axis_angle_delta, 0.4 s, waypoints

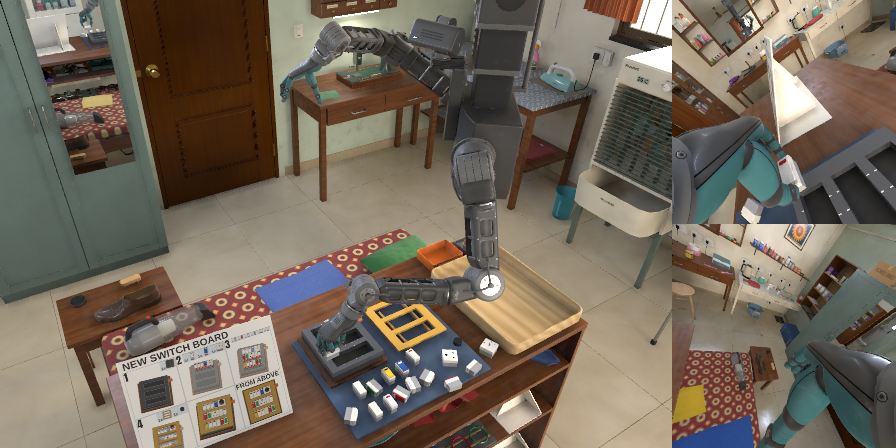R 586 39 688, 0 0 -100, 100 0 0, 96, tips 15 -12 123, 21 106 124, 4 106 125, -13 107 122. L 405 569 135, 0 0 -100, -75 -66 0, 25, tips 15 -19 124, 15 -73 125, 6 -44 63, -11 -42 56. Base. Camera 225 1666 1380, 12 -81 -58, -99 -15 0

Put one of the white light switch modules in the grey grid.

right position: 0.0 0.0 0.0
left position: 2.6 -3.8 0.5; rotation: 0.00 -0.01 -1.00 37.3; gripper: 1.0; thumb: 0.1 -2.0 -0.4; index: 0.2 2.1 -0.5; middle: 0.0 0.0 0.0; ring: 0.0 0.0 0.0
base: 0.0 0.0 0.0
